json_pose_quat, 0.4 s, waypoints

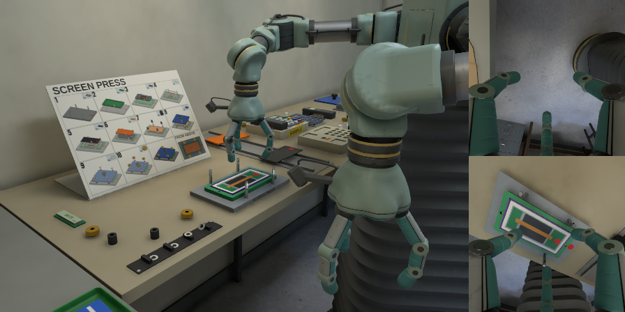R 486 -6 896, 0 0 -100, -58 -81 0, 88, tips 0 -52 146, 45 26 146, -45 26 146. L 304 506 920, -1 1 -100, 20 -98 -1, 95, tips 0 55 146, 48 -28 146, -48 -27 147. Base. Camera 430 952 1229, 8 -94 -34, -100 -9 0
{"right": {"position": [0.486, -0.006, 0.896], "rotation": [0.000, -0.952, 0.306, -0.002], "gripper": 0.088, "thumb": [0.000, -0.052, 0.146], "index": [0.045, 0.026, 0.146], "middle": [-0.045, 0.026, 0.146]}, "left": {"position": [0.304, 0.506, 0.920], "rotation": [0.005, -0.995, -0.103, 0.004], "gripper": 0.095, "thumb": [0.000, 0.055, 0.146], "index": [0.048, -0.028, 0.146], "middle": [-0.048, -0.027, 0.147]}, "base": [0.000, 0.000, 0.000]}

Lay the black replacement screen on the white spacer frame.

{"right": {"position": [0.424, -0.162, 0.899], "rotation": [0.000, -0.953, 0.302, -0.001], "gripper": 0.089, "thumb": [0.000, -0.053, 0.146], "index": [0.046, 0.027, 0.146], "middle": [-0.046, 0.027, 0.146]}, "left": {"position": [0.304, 0.505, 0.920], "rotation": [0.006, -0.995, -0.103, 0.004], "thumb": [0.000, 0.056, 0.146]}}
